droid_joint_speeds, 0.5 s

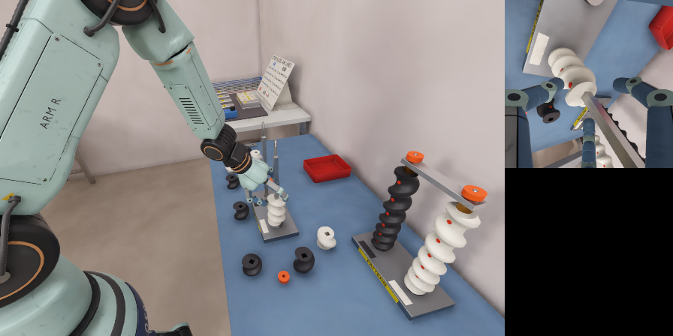R joints -19 29 123 -108 24 142, 494 88 152, 53 -19 -83, 78 -28 56, 72, tips 0 -44 147, 38 22 146, -38 22 146. Torso joints 269. Base. Camera 174 -351 619, 41 72 -56, 84 -53 -7

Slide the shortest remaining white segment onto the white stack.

[-0.04, -0.11, 0.07, 0.13, 0.01, -0.11, 0.49, 0.000, 0.000, 0.000, 0.000, 0.000, 0.000, 0.000, 0.000, 0.000, 0.000, 0.000, 0.000, 0.000]
